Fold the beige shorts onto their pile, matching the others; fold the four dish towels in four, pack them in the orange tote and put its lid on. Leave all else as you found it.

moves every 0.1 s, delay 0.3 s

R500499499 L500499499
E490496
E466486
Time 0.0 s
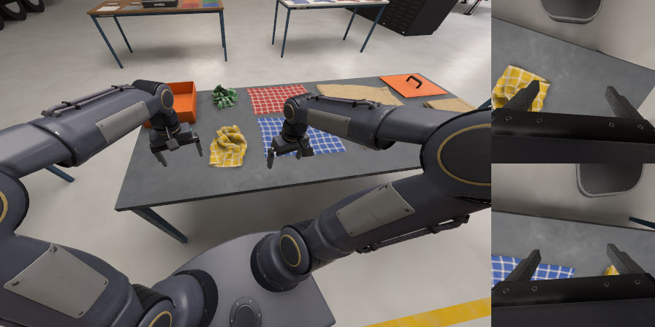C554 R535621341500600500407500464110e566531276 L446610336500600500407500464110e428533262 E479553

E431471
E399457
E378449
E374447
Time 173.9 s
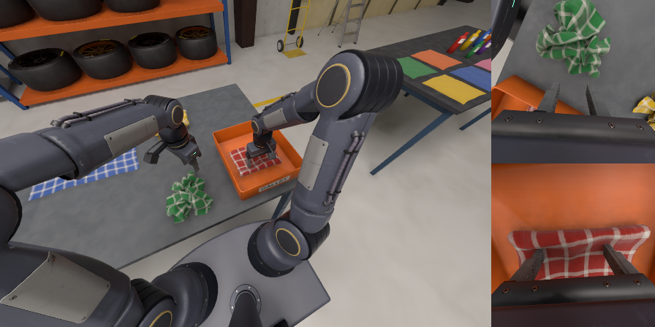C556 R516651353501600500409500459099e542534308 L452618327500600500418500557044e432531257 E475556

R506498486
R505498488
R504496491
R503493493
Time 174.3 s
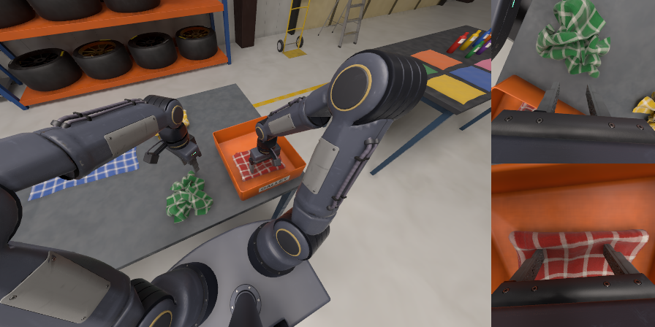C556 R519651346500600500409500459099e546532304 L451618327500600500418500557044e432531257 E475556

R502489494
R502485495
R501482496
R501481497
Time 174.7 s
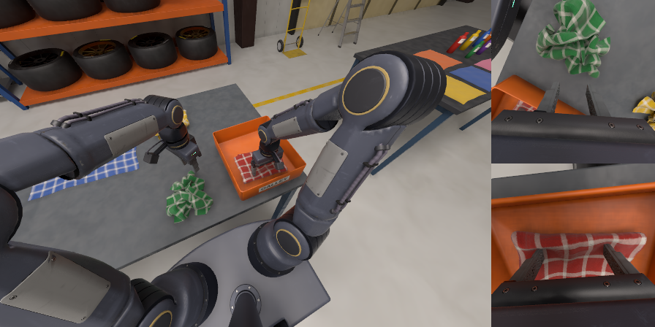C556 R521650343500600500409500459099e549531300 L451618327500600500418500557044e432531257 E475556

R499479499
R498476502
R497473505
R496470508
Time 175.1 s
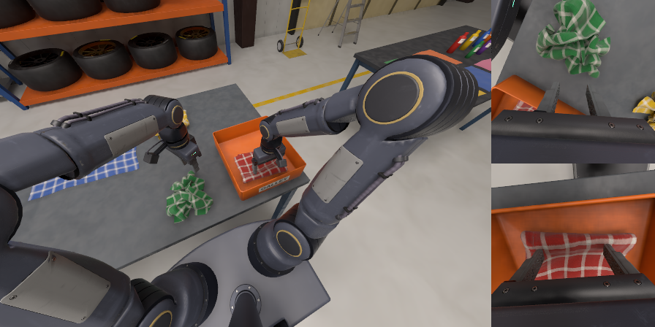C556 R521643341501600500409500459099e553530294 L451618327500600500418500557044e432531257 E475556

R495467511
R494468511
R496478507
hold
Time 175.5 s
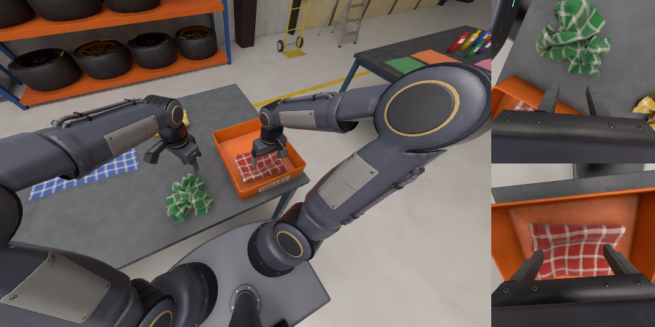C556 R520632344500600500409500459099e557530290 L451618327500600500418500557044e431531257 E475556

hold
hold
hold
R487498494500492500511 L492499494500503500540
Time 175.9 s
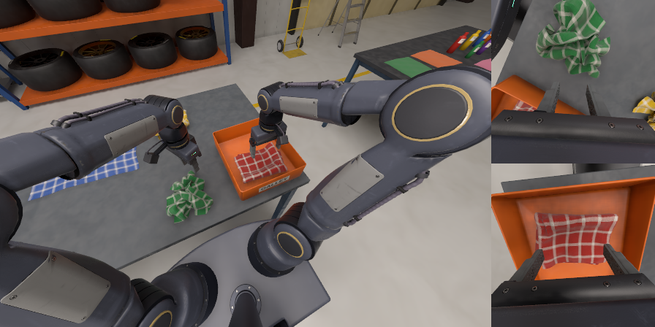C556 R519623347501600500409500459099e558530289 L451618327500600500418500557044e432531257 E475556

R475497489500485500500 L485499488500506500540
R468497486500481500500 L480500485500508500540
R469497486500481500500 L481499486500508500540
R469497486500481500500 L481499486500508500540
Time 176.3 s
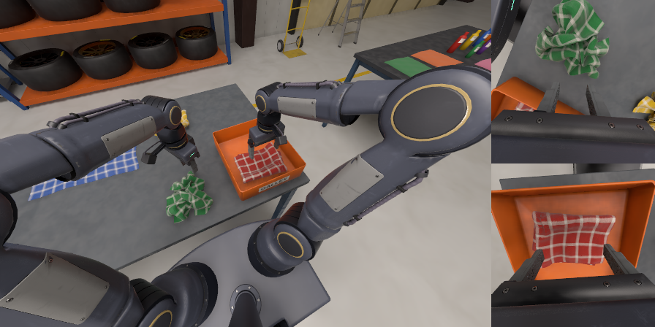C556 R515623346500600500412500452099e557530289 L449618325500600500420500560044e431531256 E475556

R470497486500481500500 L481500486500508500535
R469497486500481501500 L481500486500508500500
R470497487500482501500 L481499486500508500500
R470497487500482501500 L482499486500508500500
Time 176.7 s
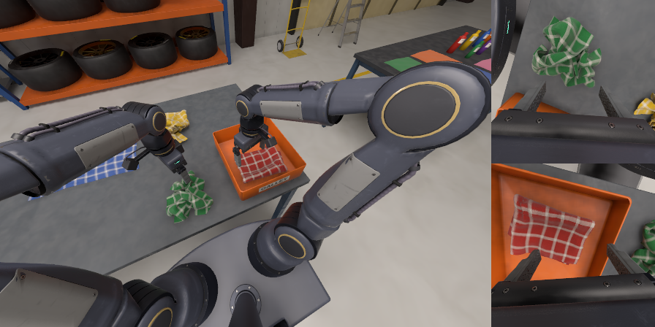C556 R503622340501600500428500430110e554530291 L442618320500600500427500569096e426530250 E475556

R470497486500481500500 L482499486500508500500
R469497486500481500500 L481500486500508501500
R470497486500481500500 L481499486500508501500
R470496487500481501500 L481499486500508500500
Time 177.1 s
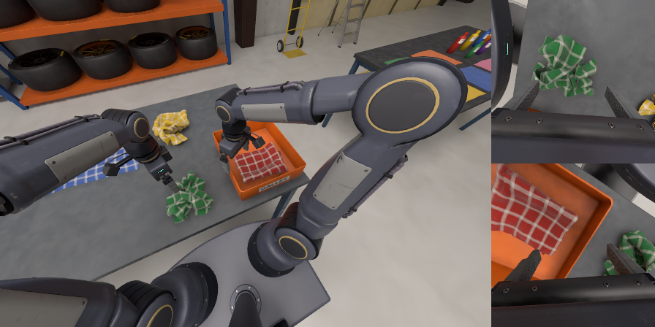C556 R490621335500600500449500414110e549530294 L434618315500600500436500577110e423529244 E475556

R470497487500481501500 L482499485500508500500
R470497486500482501500 L482500486500508500500
R470497486500481500500 L482500486500508500500
R470497487500481500500 L481499486500508500500
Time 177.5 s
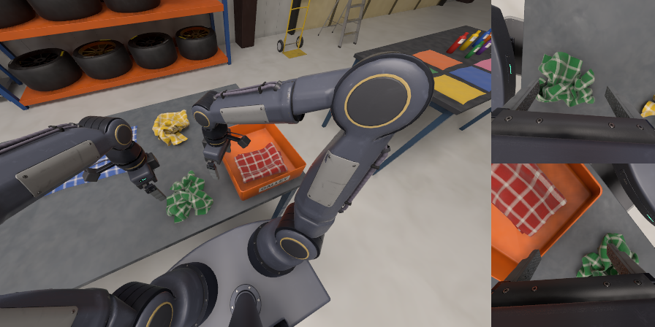C556 R477620330500600500475500403110e542530298 L426618309500600500445500584110e420529238 E475556

R471497487500482501500 L482499487500507500500
R483498491500489501500 L489500491500504500500
hold
R501499500
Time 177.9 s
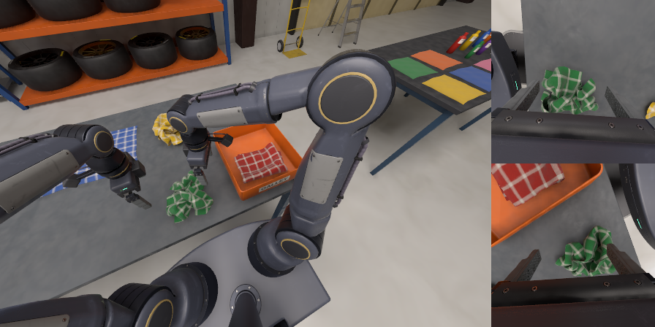C556 R464619325500600500502500400110e534530301 L418618304500600500455500590110e418530232 E475556

hold
hold
hold
L502499500
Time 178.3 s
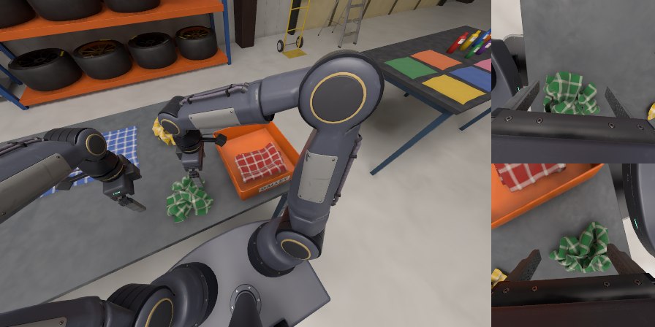C556 R461618323500600500509500400110e531531302 L416619302500600500457500590110e418530230 E475556

R502500500
hold
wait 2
E503500
E519501
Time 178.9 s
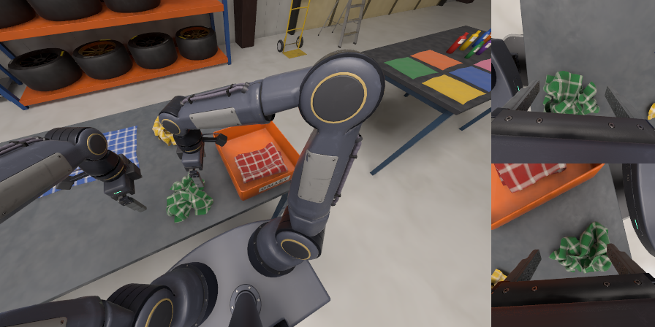C556 R462619323500600500509500400110e531531302 L416618302500600500457500590110e418530230 E475556

E548504
E576506
E591507
E582506
E554504
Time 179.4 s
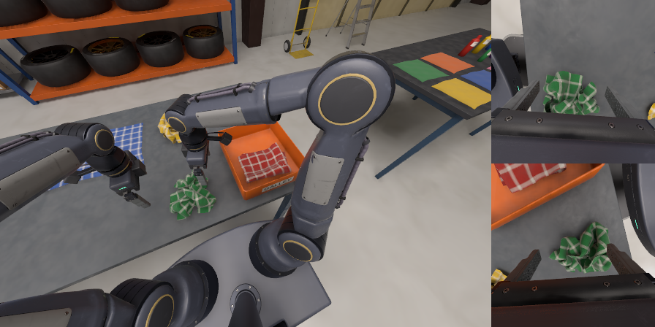C557 R468618326500600500502500400110e536531300 L421618307500600500463500593110e418530235 E478556

hold
hold
hold
hold
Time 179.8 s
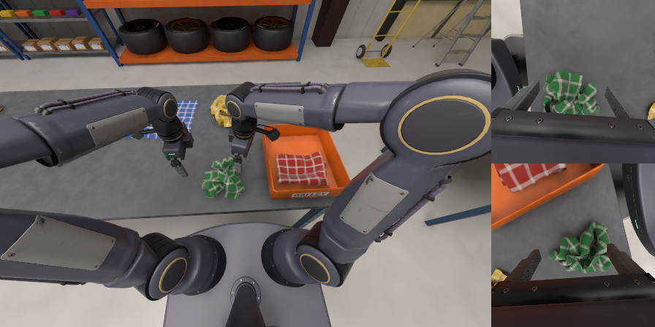C558 R501618331500600500469500405110e556530284 L451618330500600500496500600110e424529262 E498558

hold
hold
R493503489500507500460 L496502502500501500460
R486506479500515500460 L491505505500501500460
R483508475500518500460e488497492 L488507506500500500460
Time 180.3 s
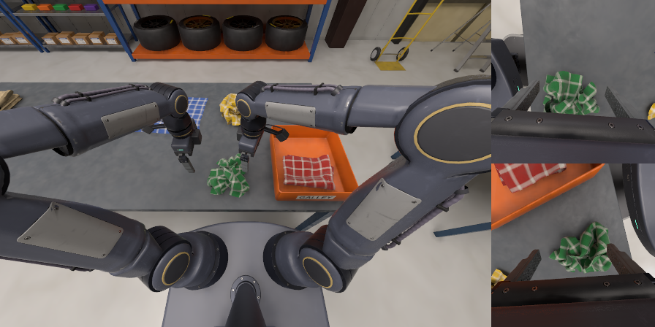C558 R504618331500600500466500406110e558530282 L454618331500600500500500600110e425529265 E500558

R485509477500518500500 L488507506
R485510478500518500500 L488506506
R486510479500518500460 L490505506501500501460
R487511481500518500460 L491505505500500501462
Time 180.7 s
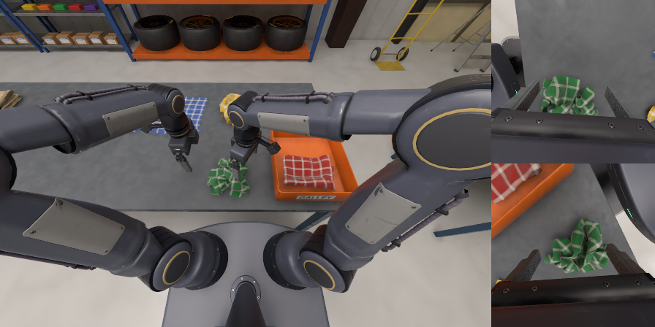C558 R499621324500600500448500415103e556529280 L451620334500600500500500600106e425529266 E500558

R488511482500518500471 L492505504
R489511484500518500500 L492504504
R491512486500518500500 L493503503501500500500
R492513487500518500500 L494503503
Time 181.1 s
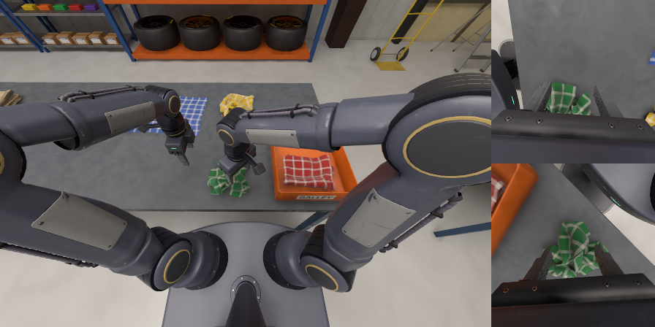C558 R493625316500600500427500431070e551529278 L446623336500600500500500600070e426529269 E500558

R493513489500518500500 L495503503
R494513491500518500500 L496502502
R495513493500518501500 L497502501
R497513494500518501500 L498501500
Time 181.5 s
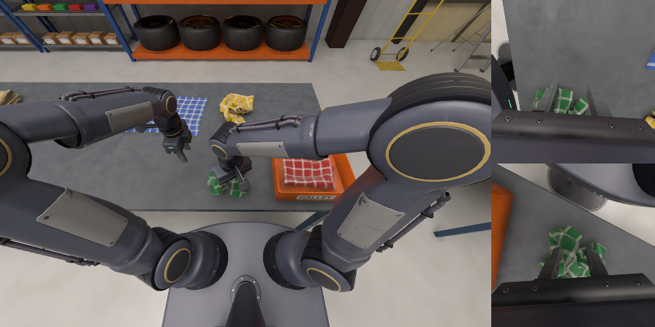C558 R489630310501600500412501452041e546528278 L443624338500600500500500600046e426530270 E500558

R499514496500517500500
R500515497500511500500
R500516499
R500517500500501500500
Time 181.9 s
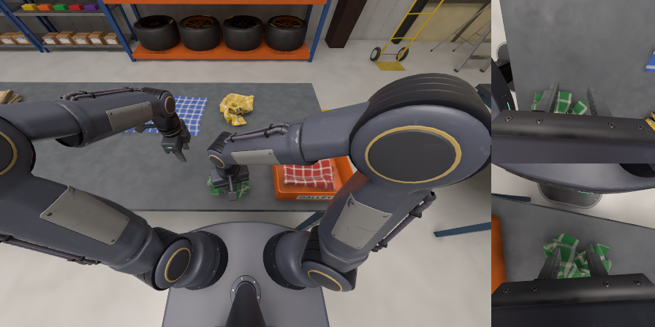C558 R487636308500600500403500476041e541529278 L442625339500600500500500600046e426530271 E500558

R501517501
R501518501
R501517501
R500511501
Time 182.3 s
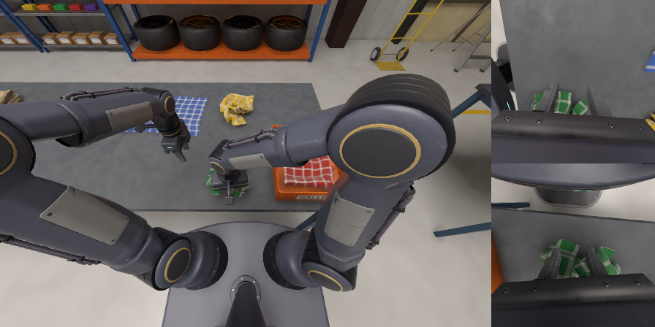C558 R487643308500600500401500483041e536530280 L442625339500600500500500600046e426530271 E500558

hold
hold
R501499499
R501500500
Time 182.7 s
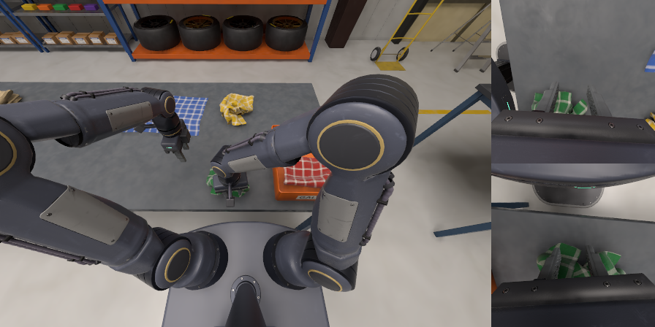C558 R487649308501600500401501483041e532532283 L442625339500600500500500600046e426530271 E500558

R501504502
R501508504
R501510505
R501509504
R501507503
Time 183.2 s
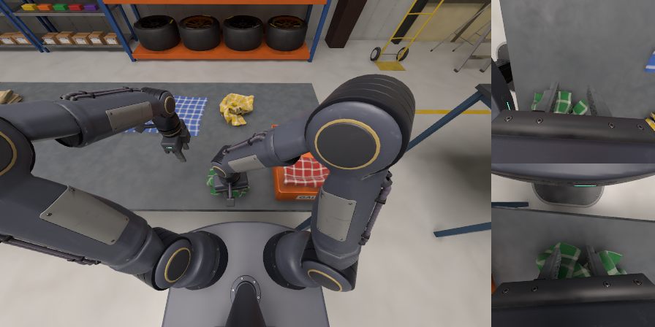C558 R487650309500600500401500483041e532532283 L442625339500600500500500600046e426530271 E500558

R501506502
R501504501
R501503501
hold
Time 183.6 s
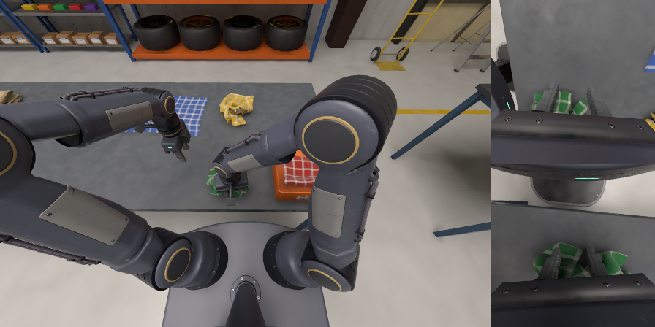C558 R487654311500600500401500483041e529534286 L442625339500600500500500600046e426530271 E500558

hold
hold
R500502499500500501496
hold
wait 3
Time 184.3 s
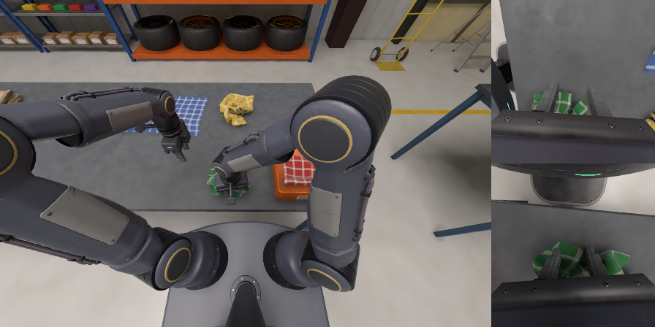C558 R487655312501600500401500483041e529535287 L442625339500600500500500600046e426530271 E500558

hold
hold
R500502499500500500497
hold
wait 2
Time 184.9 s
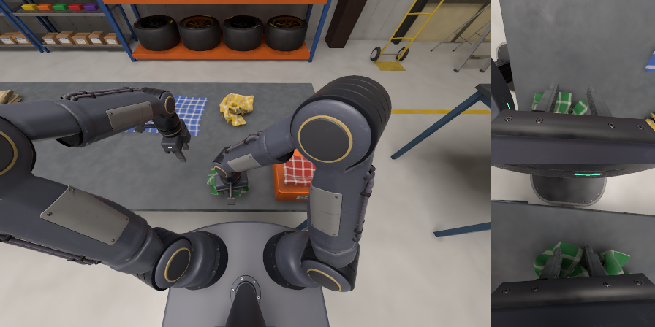C558 R487655312501600500401501483037e529535287 L442625339500600500500500600046e426530271 E500558

R501502499500500501497
hold
hold
hold
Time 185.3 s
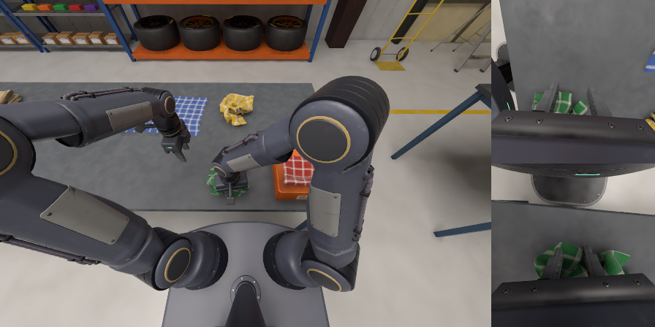C558 R487655312501600500401501483034e528535287 L442625339500600500500500600046e426530271 E500558

R501502498500499501495
hold
R500502498
hold
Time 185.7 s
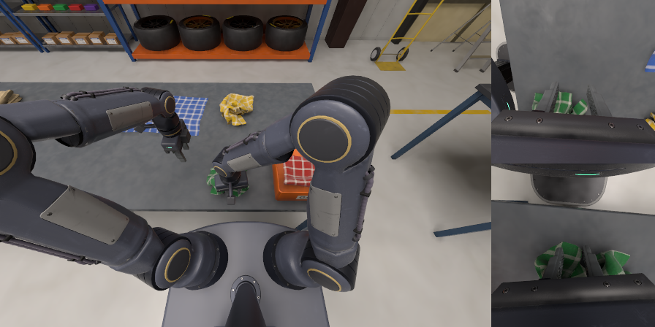C558 R487655312501600500401501483027e528535287 L442625339500600500500500600046e426530271 E500558

R500502498500500501496
hold
hold
hold
R501502499500500500494
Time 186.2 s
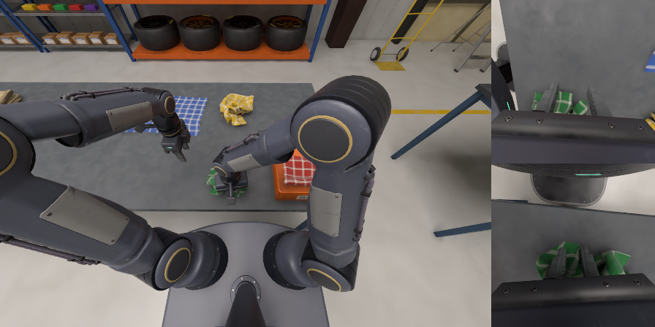C558 R487655312501600500402501483023e529535287 L442625339500600500500500600046e426530271 E500558

hold
hold
hold
R500502499500500501496
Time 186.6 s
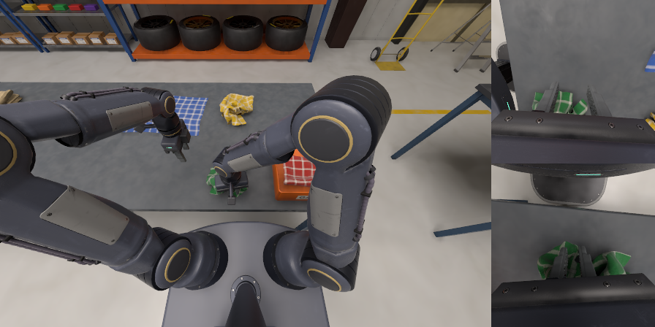C558 R487655312501600500402501483018e529535287 L442625339500600500500500600046e426530271 E500558

hold
R500502498
hold
R500502498500500500493
R500502498500500500493
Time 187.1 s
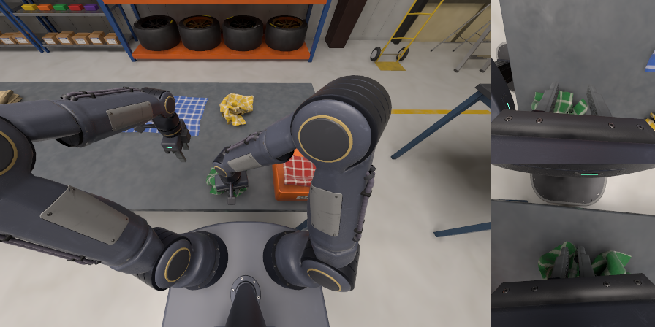C558 R487655312501600500401501483014e529535287 L442625339500600500500500600046e426530271 E500558

hold
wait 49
R501497498
R502491498
R503487498500500501495
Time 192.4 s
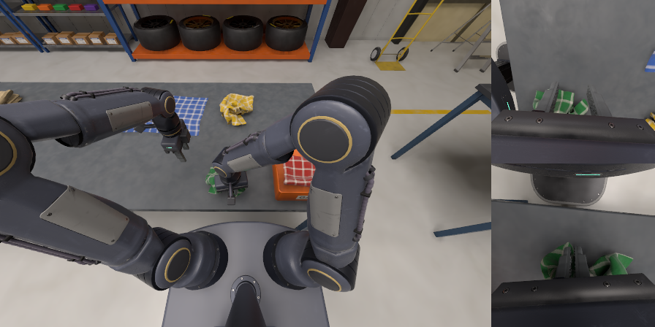C558 R487655312501600500402501483005e528535287 L442625339500600500500500600046e426530271 E500558

R504485498
R505484499 L501501500
R507484499 L502502500
R510484499 L504504500
